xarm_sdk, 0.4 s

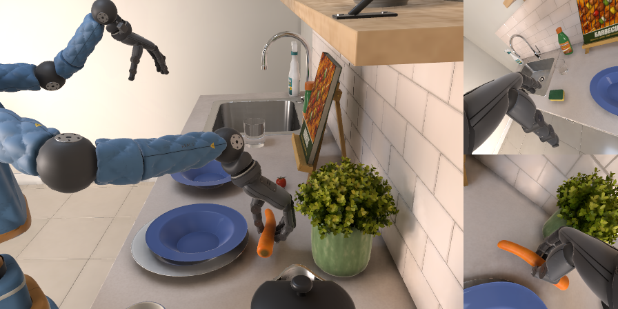R 499 -649 59, -6 8 -99, 64 -76 -11, 20, tips 17 26 124, 25 63 125, 6 63 125, -14 63 121. L 597 -30 311, 0 0 -100, -100 0 0, 96, tips 17 13 122, 29 -106 123, 6 -107 125, -18 -107 121. Camera -41 -1174 558, 59 70 -39, 75 -66 -6
right.set_servo_cartesian([499.5, -649.2, 59.1, -174.0, -0.2, 39.9])
right.set_gripper_position(181)
right.move_thumb(17.3, 26.2, 123.6)
right.move_index(25.0, 63.2, 124.7)
right.move_middle(5.6, 62.9, 124.7)
right.move_ring(-14.0, 62.6, 121.4)
left.set_servo_cartesian([596.6, -30.2, 310.7, 179.9, 0.1, -89.9])
left.set_gripper_position(850)
left.move_thumb(16.9, 12.6, 122.0)
left.move_index(29.1, -106.0, 123.5)
left.move_middle(5.6, -106.9, 124.6)
left.move_ring(-18.0, -107.0, 121.0)

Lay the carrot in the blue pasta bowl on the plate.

right.set_servo_cartesian([499.7, -649.4, 96.1, -173.9, -0.2, 39.9])
right.set_gripper_position(52)
right.move_thumb(18.1, 45.4, 118.4)
right.move_index(24.0, 53.3, 121.8)
right.move_middle(5.6, 57.3, 122.6)
right.move_ring(-13.9, 60.0, 120.4)
left.set_servo_cartesian([596.6, -30.1, 310.7, 179.9, 0.0, -89.9])
